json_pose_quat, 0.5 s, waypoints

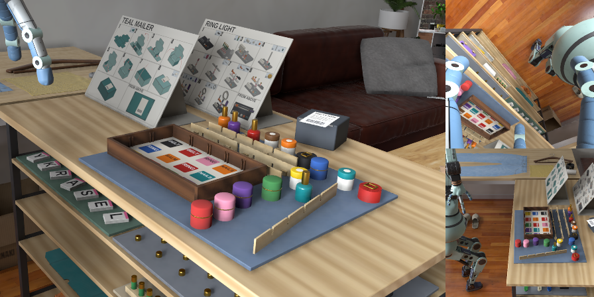R 4 -314 350, 2 0 -100, 0 100 0, 142, tips 0 -82 147, 71 41 147, -71 41 147. Base. Camera -495 -872 518, 85 39 -36, 43 -90 6
{"arm": {"position": [0.004, -0.314, 0.350], "rotation": [0.009, 0.000, 1.000, 0.000], "gripper": 0.142, "thumb": [0.000, -0.082, 0.147], "index": [0.071, 0.041, 0.147], "middle": [-0.071, 0.041, 0.147]}, "base": [0.000, 0.000, 0.000]}

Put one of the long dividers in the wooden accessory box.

{"arm": {"position": [-0.001, -0.323, 0.335], "rotation": [0.002, -0.077, 0.997, 0.000], "gripper": 0.118, "thumb": [0.000, -0.067, 0.146], "index": [0.056, 0.033, 0.146], "middle": [-0.056, 0.033, 0.146]}}
